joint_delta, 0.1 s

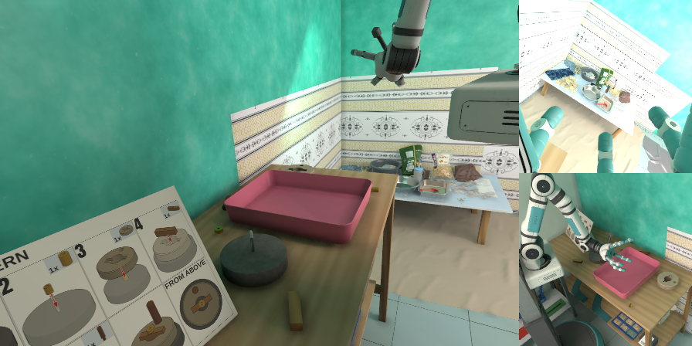R joints 12 20 146 -129 75 -77, 471 -277 443, 49 -87 -10, -82 -41 -41, 140, tips 0 -119 128, 110 -36 131, 34 47 152, -34 47 152, -55 -18 152. Torso joints 848. Base. Camera 34 729 489, 69 -63 -34, -70 -71 -10

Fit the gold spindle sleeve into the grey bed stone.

R500500500500500500477t500500500i502499498m488484498r512484498l519506498
